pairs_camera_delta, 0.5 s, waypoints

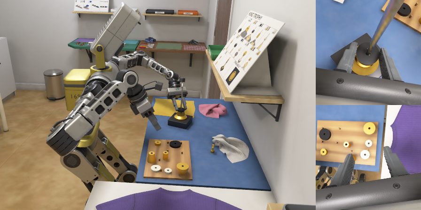R -9 68 1072, 46 76 46, 22 40 -89, 55. L 128 17 1584, 22 89 -41, -95 10 -29, 41. Base. Camera 751, 2 -91 -41

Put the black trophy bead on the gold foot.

R: position x=+0 y=+0 z=+0 rotation rx=-0.1 ry=-0.1 rz=+0.0 | L: position x=+0 y=+11 z=+5 rotation rx=+0.3 ry=+0.0 rz=-0.2 grip=-7 | base forward=+0 left=+0 turn_left=+0.0
